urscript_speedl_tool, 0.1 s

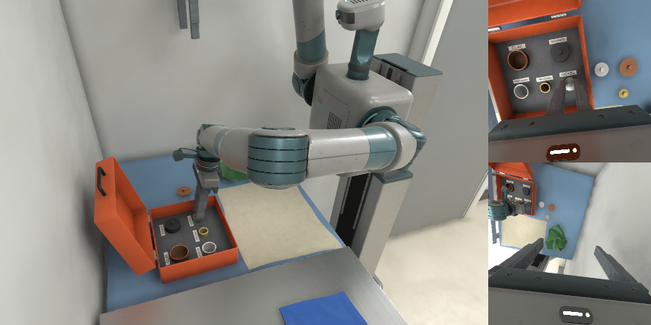R -168 235 1068, 0 100 0, -39 0 92, 128. L -129 691 732, -20 98 -6, -31 0 95, 21. Base. Camera 749, 1 57 82, 100 -2 0

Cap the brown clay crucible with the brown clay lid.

speedl(in_tool([0.000, 0.000, 0.000, 0.00, 0.00, 0.00]), a=5) # right
rq_move(0) # right
speedl(in_tool([0.023, 0.019, -0.101, 0.00, 0.00, 0.00]), a=5) # left
rq_move(207) # left
set_base([0.000, 0.000, 0.00])
